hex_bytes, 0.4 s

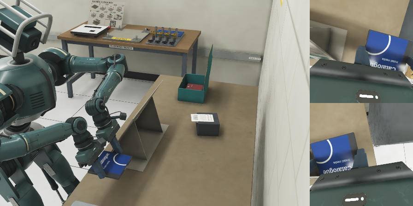R -185 801 969, 39 91 -14, -31 -2 -95, 0. L -137 802 1121, 41 91 -10, -28 2 -96, 0. Base. Camera 1757, 1 46 89, 100 -1 0

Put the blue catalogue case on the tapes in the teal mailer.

8506F4422800800800FF98586FF42B811800804FFF800800800
